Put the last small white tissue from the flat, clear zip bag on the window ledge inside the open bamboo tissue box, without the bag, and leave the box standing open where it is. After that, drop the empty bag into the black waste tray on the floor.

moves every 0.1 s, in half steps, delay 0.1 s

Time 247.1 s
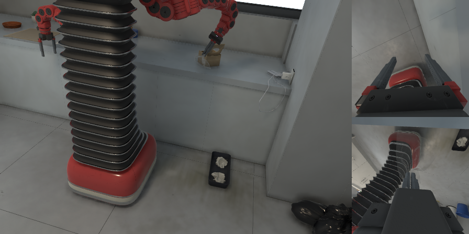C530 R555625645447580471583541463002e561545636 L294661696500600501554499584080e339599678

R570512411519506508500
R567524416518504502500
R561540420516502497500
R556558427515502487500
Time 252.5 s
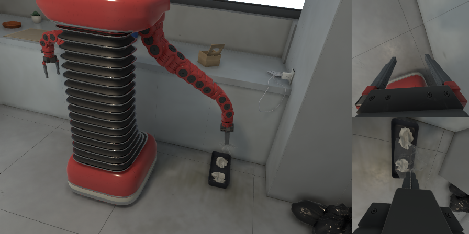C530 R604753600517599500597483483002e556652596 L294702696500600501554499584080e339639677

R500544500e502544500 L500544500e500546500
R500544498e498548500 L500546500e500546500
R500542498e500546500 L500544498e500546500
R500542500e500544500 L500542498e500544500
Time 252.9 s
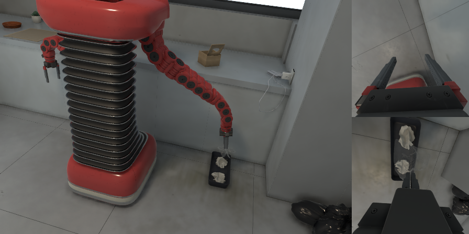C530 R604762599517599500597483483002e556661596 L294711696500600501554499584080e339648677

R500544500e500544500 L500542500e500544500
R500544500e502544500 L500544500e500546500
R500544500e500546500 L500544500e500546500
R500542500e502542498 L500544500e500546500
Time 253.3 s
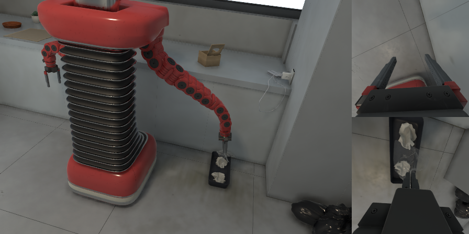C530 R604771600517599500597483483002e556669596 L294720696500600501554499584080e339656677

R500546500e498550500 L500548498e500550500
R500546500e500546500 L500546498e500550500
R500546500e500546500 L500546498e500548500
R502546500e500548500 L500546500e500548500
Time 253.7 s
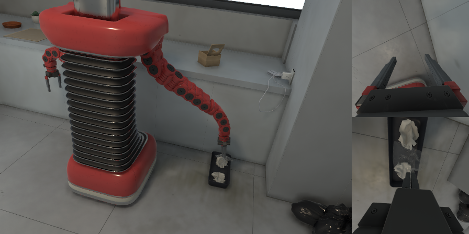C530 R604780600517599500597483483002e556678595 L294729696500600501554499584080e339666677

R502544498e506542497 L500546500e500548500
R500538500e514528495 L500540500e498546502
R500530500e517516492 L498530500e498538502
R496522500e510514495 L498522500e498528502
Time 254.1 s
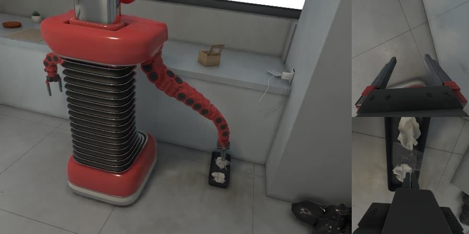C530 R604788600517598500597483483002e558684595 L295737696500600501554499584080e339674678

R498514498e502514498 L498512500
R500504498
hold
L500500498
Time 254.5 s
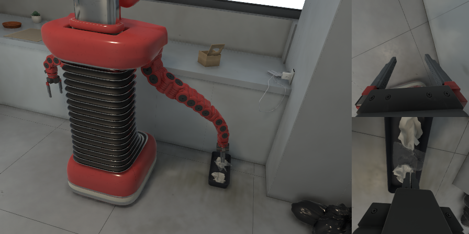C530 R604790600517599500597483483002e559686594 L294738696500600501555499584080e339676678

hold
hold
R488502503
R476504504
R474514504
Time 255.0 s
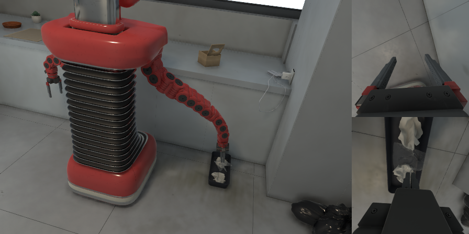C530 R603790600517598500597483483002e559684594 L295738696500600501555499584080e339676678

R484526503
R490540505e465562515
R496544500e460574528
R498530498e470552527
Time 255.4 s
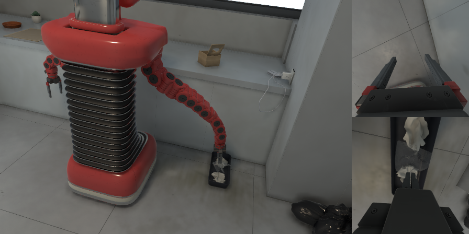C530 R600796601517599500597483483002e555693597 L294738696500600501554499584080e339676678

Re485524515
R500500500
hold
R500498500
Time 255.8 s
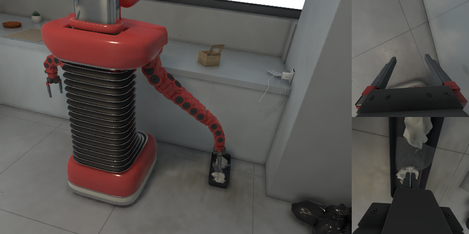C530 R600798600517599500597483483002e553696598 L295738696500600501555499584080e339676678

hold
hold
hold
R500500500
R500498500500500500540e500500500
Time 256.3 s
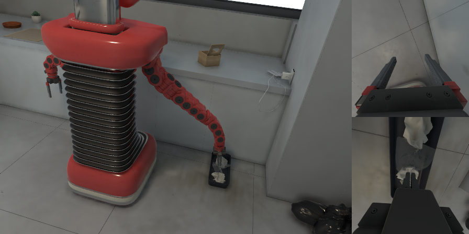C530 R600799600517599500597483483002e553696599 L294738696500600501554499584080e339676678

R500498500500500500540e506492499
R500496500500500498540e516482497
R496496500500500500540e516480499
R500490500500500500531e518472498
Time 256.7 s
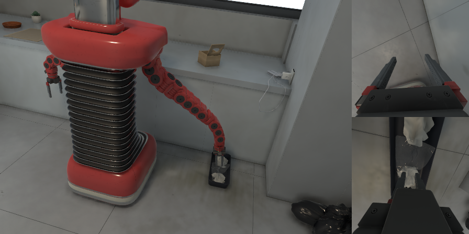C530 R600798600518598500597483483039e555693598 L294738696500600501554499584080e339676678

R498472502e533448491
R500452500e543424486
R494442499e541416486
R494430499e537410493
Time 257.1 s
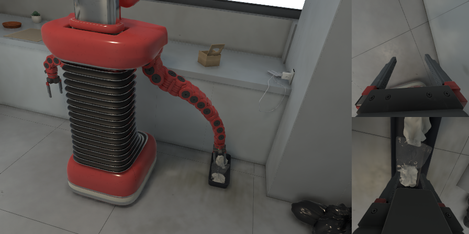C530 R599790601518598500597482483056e562681597 L294738696500600501554499584080e339676678

R494418501e532402497
R496406502e522396500
R496408498e501406492
R495434494e493438491
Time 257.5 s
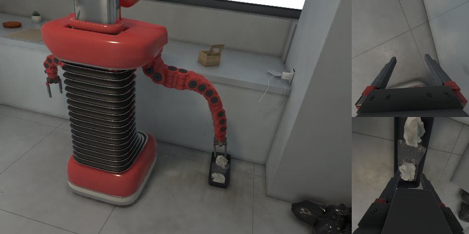C530 R598775601518598500597482483056e567662597 L295738696500600501555499584080e339676678

R496470496e491474489
hold
hold
R502498502
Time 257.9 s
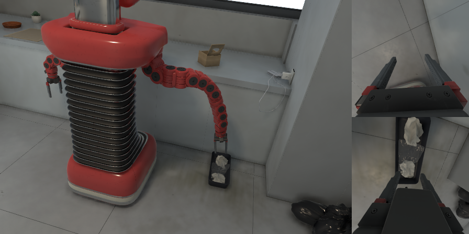C530 R598771600517599500597483483056e566659596 L294738696500600501554499584080e339676678

hold
hold
hold
hold
R500496500
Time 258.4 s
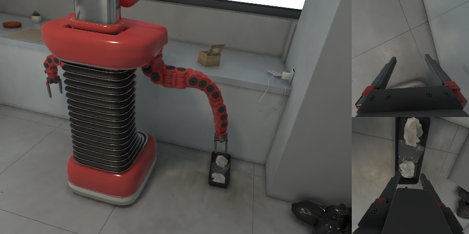C530 R598771600517599500597483483056e566659596 L295738696500600501555499584080e339676678

hold
hold
hold
hold
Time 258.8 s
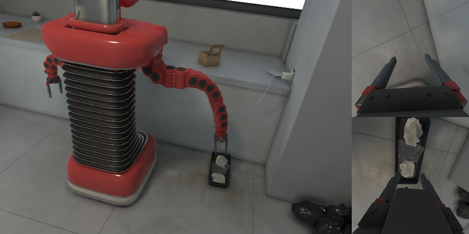C530 R598771600517599500597483483056e566658596 L294738696500600501554499584080e339676678

hold
hold
hold
hold
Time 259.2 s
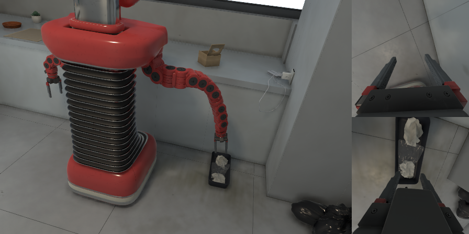C530 R598771600517599500597483483056e566658596 L294738696500600501554499584080e339676678

hold
hold
hold
hold
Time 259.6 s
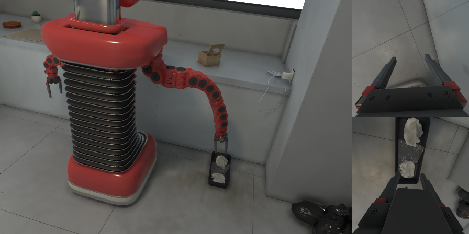C530 R598771600517599500597483483056e566658596 L294738696500600501554499584080e339676678

done
